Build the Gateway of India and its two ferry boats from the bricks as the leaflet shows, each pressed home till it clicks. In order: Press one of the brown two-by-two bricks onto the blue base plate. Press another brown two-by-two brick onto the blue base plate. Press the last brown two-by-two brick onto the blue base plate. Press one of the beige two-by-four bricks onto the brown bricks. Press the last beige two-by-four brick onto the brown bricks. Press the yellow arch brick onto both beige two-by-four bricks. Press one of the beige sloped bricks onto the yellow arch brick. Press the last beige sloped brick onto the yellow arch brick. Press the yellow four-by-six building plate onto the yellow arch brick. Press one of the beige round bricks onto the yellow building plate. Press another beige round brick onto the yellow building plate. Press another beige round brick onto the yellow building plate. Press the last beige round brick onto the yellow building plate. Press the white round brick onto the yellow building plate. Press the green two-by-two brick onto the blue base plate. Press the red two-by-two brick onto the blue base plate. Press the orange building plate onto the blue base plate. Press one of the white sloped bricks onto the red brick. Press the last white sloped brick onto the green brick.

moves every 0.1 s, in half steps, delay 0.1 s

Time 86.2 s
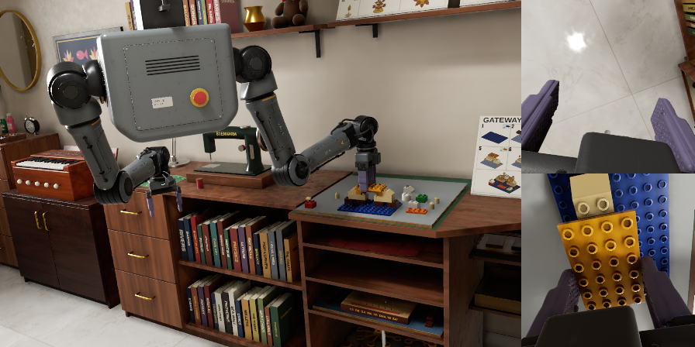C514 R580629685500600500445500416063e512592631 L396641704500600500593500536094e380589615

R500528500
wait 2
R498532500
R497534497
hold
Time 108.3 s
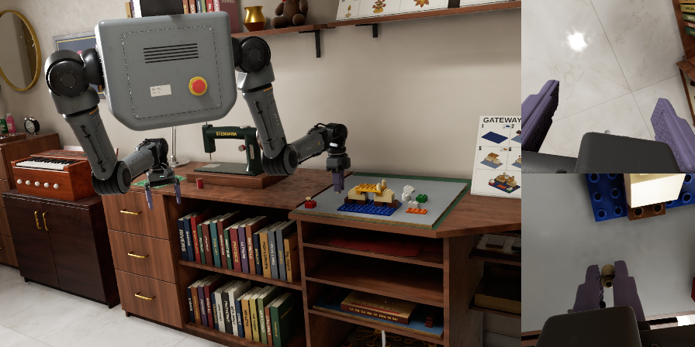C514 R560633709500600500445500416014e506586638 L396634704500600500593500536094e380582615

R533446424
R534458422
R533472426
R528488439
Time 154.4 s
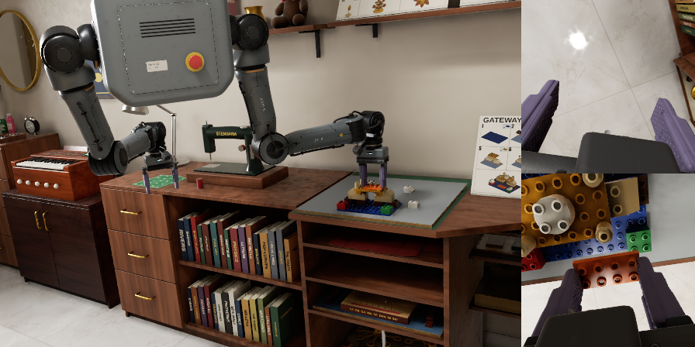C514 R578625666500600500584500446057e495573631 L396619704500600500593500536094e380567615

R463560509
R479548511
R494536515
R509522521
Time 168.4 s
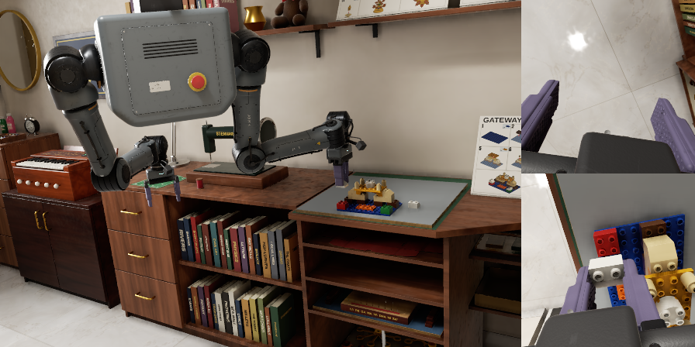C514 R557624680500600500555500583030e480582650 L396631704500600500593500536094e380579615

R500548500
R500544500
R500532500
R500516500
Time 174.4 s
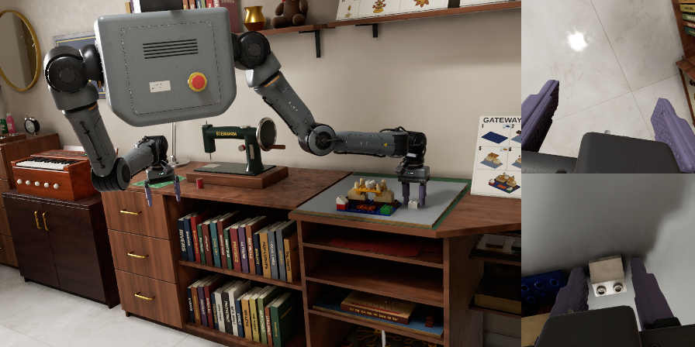C514 R617643671500600500582500443031e534571640 L396631704500600500593500536094e380579615

R500500500500500500469
hold
R498496500
R498478500
R498460500500496500500
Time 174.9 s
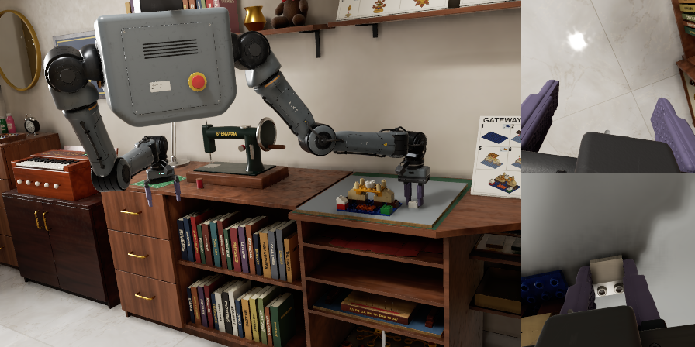C514 R617642671500600500582500443030e533572640 L396631704500600500593500536094e380579615

R489454495500478500500
R476456488500460500500
R465462483500444502500
R459464482500432502500
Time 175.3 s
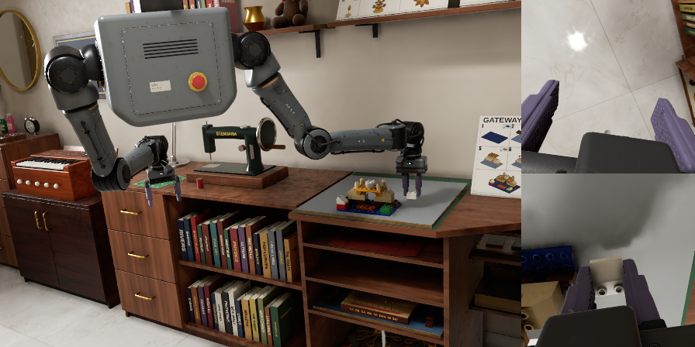C514 R613632670501600500593500462030e528575639 L396631704500600500593500536094e380579615

R459464482500428500500
R460470480498428500500
R458482479498428500500
R459492482500428502500e470506528
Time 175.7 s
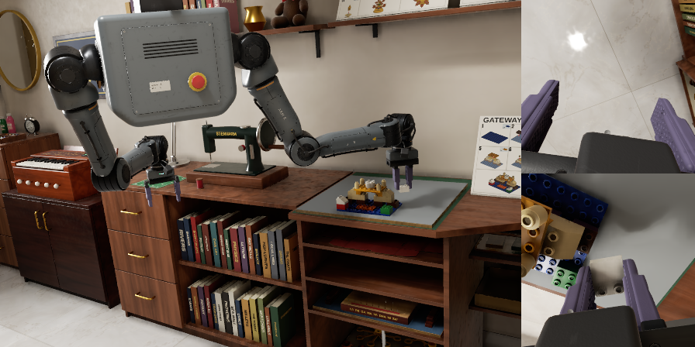C514 R604625665501600500598499517030e519579642 L396631704500600500593500536094e380579615

R459498482500430502500
R459500482500430502500
R461502482500436502500
R468504486500446500500
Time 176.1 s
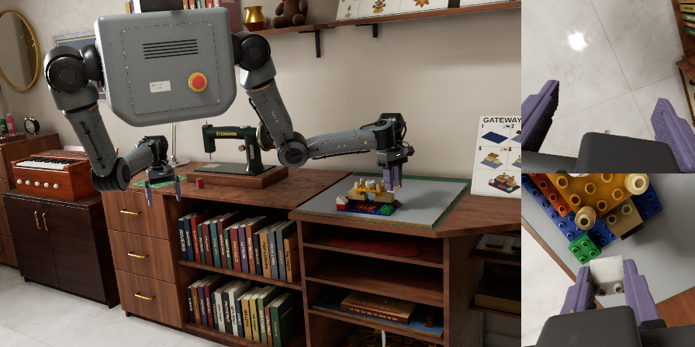C514 R595624661500600500575500566030e512580648 L396631704500600500593500536094e380579615

R478516490500460500500
R487528493500474500500
R495538495500488500500
R499540498
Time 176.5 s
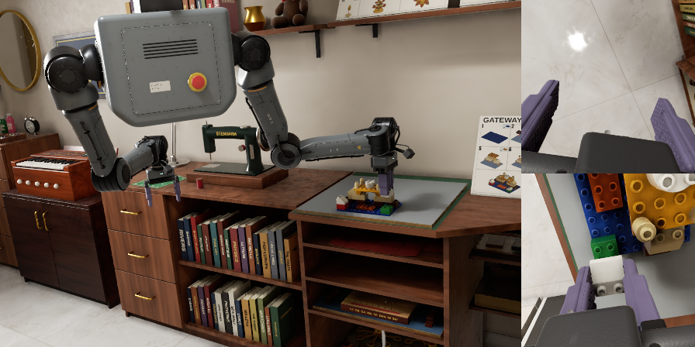C514 R590629659500600500555500584030e510581645 L396631704500600500593500536094e380579615

R500528500
R500514502
R500506502
hold
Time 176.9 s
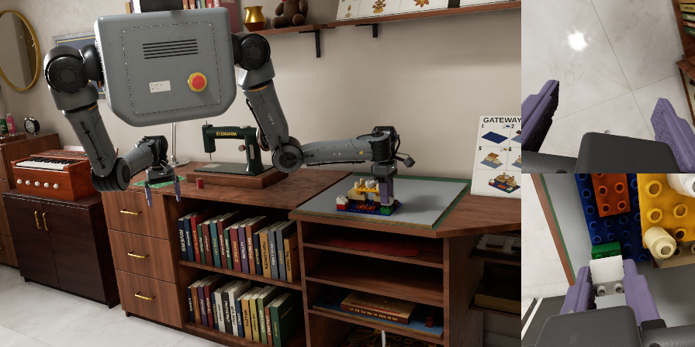C514 R590634659500600500554500584030e510582641 L396631704500600500593500536094e380579615

R500502500
hold
hold
hold
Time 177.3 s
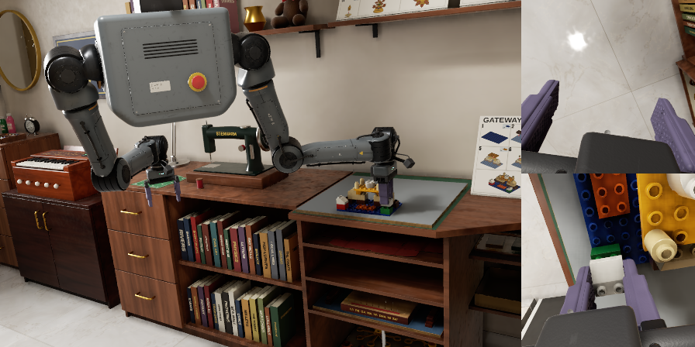C514 R590634659500600500555500584030e510582641 L396631704500600500593500536094e380579615

R498502500
R498504500
R498506500
R500508500
R500510500
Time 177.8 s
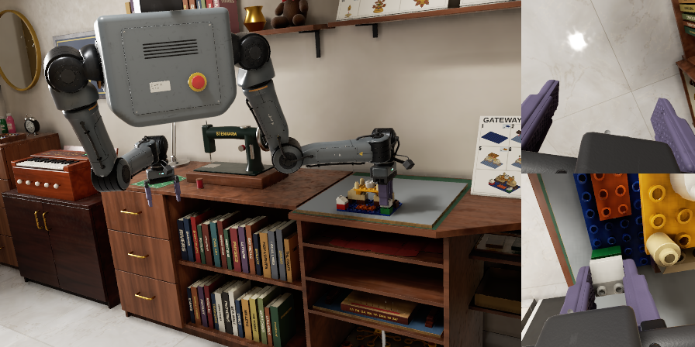C514 R590636659500600500555500584030e510582640 L396631704500600500593500536094e380579615

R500512500
R500516500
R500518500
R500516500
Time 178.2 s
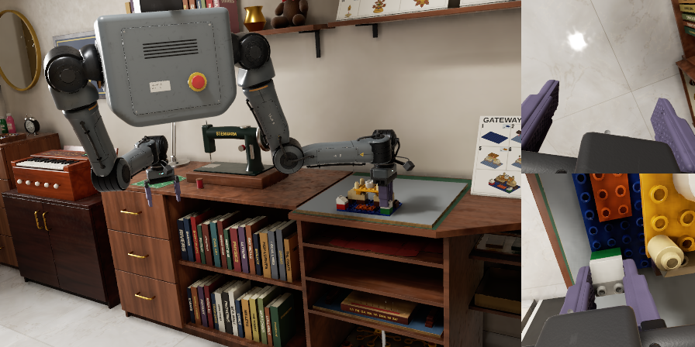C514 R590637659500600500555500584030e511582639 L396631704500600500593500536094e380579615

hold
hold
R500508500
R500500500500500500510
R500500500500500500508
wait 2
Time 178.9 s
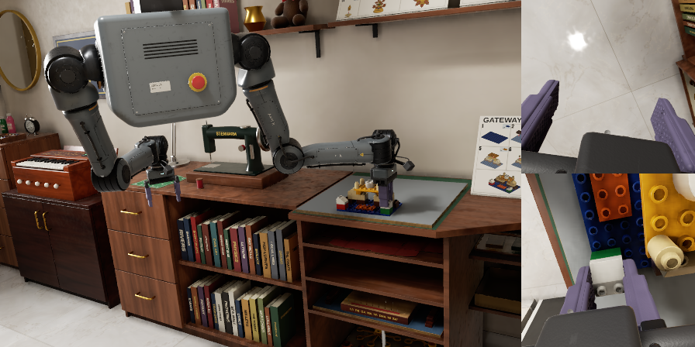C514 R590637659500600500555500584030e511582639 L396631704500600500593500536094e380579615

hold
hold
R500494500
R500476500
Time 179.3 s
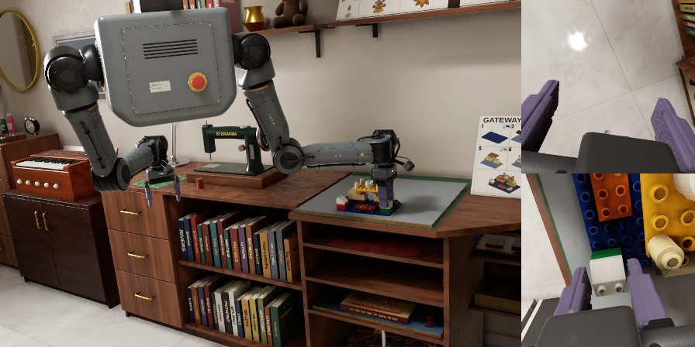C514 R590636659500600500555500584038e510582639 L396631704500600500593500536094e380579615

R500454502
R488442499
R471440493e461494550
R448438487e437500538
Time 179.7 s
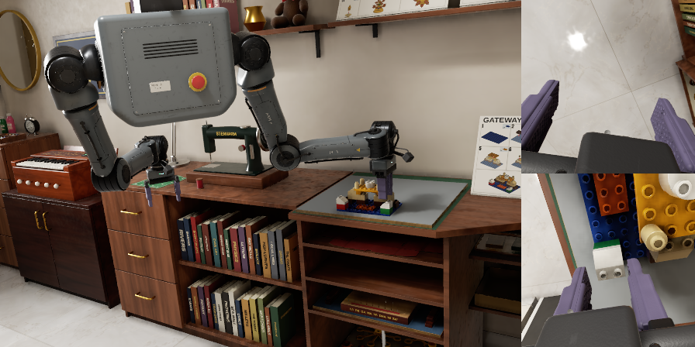C514 R588626659500600500555499584038e505581651 L396631704500600500593500536094e380579615

R432438483e424504524
R437446486e428514484
R455458491e443522438
R475480494e471516443
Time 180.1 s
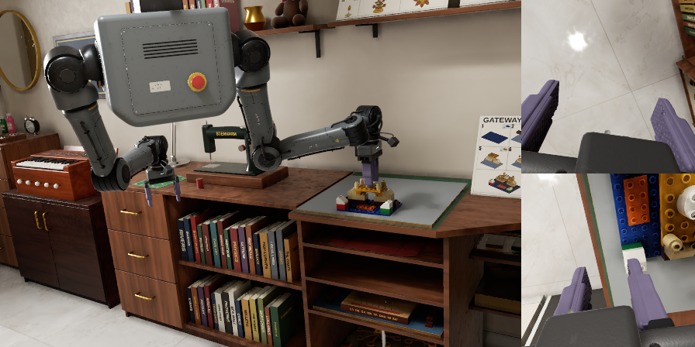C514 R575613656500600500555500584038e491583648 L396631705500600500593500536094e380579615

R493496496e491506477
hold
R501500502
hold
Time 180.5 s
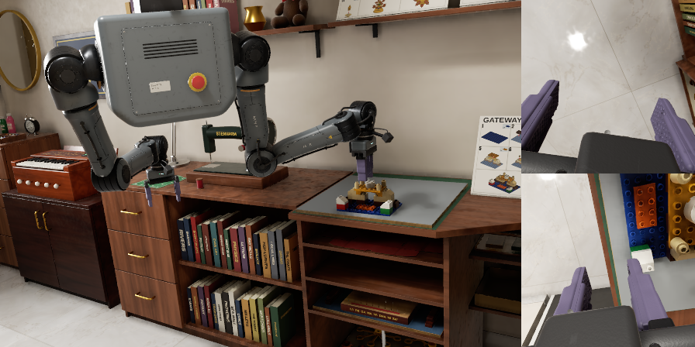C514 R573611655500600500555500584038e490584645 L396631704500600500593500536094e380579615

hold
hold
hold
hold
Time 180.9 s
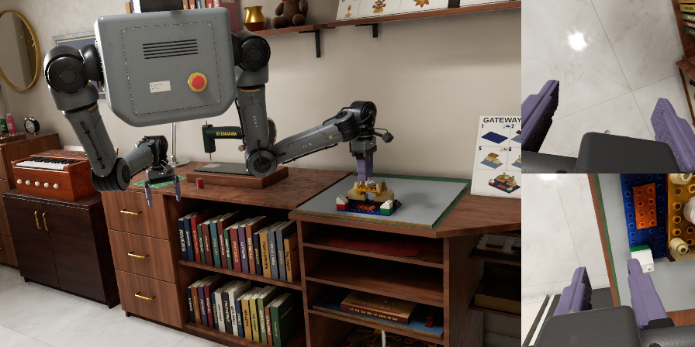C514 R573611655500600500555500584038e490584645 L396631704500600500593500536094e380579615

hold
hold
hold
hold
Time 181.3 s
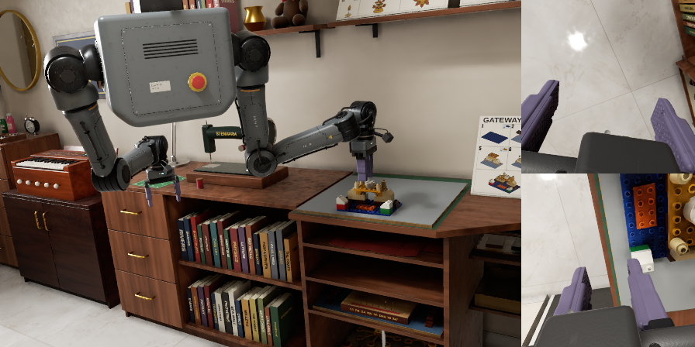C514 R573611655500600500555500584038e490584645 L396631704500600500593500536094e380579615

hold
hold
hold
hold
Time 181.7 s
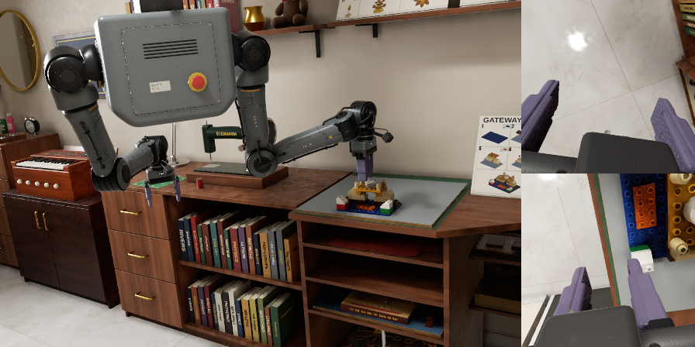C514 R573611655500600500555500584038e490584645 L396631704500600500593500536094e380579615

done
